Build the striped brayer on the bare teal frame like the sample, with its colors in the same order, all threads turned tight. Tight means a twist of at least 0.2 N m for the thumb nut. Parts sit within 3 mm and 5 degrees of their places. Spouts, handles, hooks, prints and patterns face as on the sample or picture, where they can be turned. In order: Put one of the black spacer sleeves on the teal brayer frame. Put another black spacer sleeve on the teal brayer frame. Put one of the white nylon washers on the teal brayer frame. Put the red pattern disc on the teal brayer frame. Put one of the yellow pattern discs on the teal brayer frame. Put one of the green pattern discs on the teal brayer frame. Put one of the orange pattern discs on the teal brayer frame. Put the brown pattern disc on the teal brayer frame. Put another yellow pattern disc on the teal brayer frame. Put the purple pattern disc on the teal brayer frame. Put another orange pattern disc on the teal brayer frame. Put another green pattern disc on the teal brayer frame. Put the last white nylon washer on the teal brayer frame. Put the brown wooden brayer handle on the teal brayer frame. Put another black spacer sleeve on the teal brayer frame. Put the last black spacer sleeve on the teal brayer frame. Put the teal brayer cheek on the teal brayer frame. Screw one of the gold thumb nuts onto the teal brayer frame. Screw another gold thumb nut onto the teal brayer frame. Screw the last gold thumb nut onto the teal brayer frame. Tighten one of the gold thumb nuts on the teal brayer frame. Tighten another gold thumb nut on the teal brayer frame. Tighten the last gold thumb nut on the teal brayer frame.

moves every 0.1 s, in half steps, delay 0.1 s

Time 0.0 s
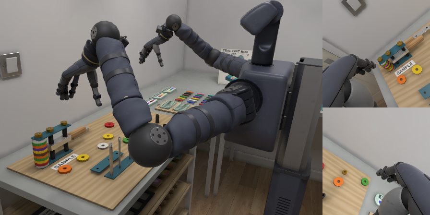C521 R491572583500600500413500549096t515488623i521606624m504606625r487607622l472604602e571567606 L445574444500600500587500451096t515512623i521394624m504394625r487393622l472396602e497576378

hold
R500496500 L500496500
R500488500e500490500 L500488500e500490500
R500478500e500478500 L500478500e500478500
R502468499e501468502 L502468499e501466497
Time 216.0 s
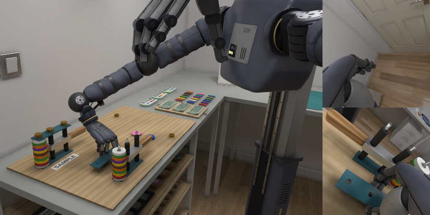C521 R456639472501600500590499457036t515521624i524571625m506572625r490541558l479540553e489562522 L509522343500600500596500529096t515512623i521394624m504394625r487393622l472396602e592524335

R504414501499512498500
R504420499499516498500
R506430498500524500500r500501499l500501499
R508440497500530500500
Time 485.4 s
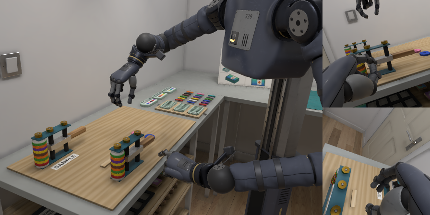C521 R471587476500600500425500433030t515524625i523569625m506569625r490541566l478539559e503548572 L515631439479575562579551465000t533422594i529391621m506460564r490463559l478462554e615581383

hold
hold
hold
hold
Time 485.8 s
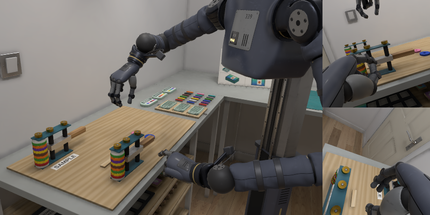C521 R471587476500600500425500433030t515524625i523569625m506569625r490541566l478539559e503548572 L515631439479575562579551465000t533422594i529391621m506460564r490463559l478462554e615581383

hold
hold
hold
hold
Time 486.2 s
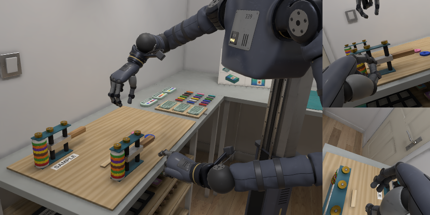C521 R471587476500600500425500433030t515524625i523569625m506569625r490541566l478539559e503548572 L515631439479575562579551465000t533422594i529391621m506460564r490463559l478462554e615581383

done
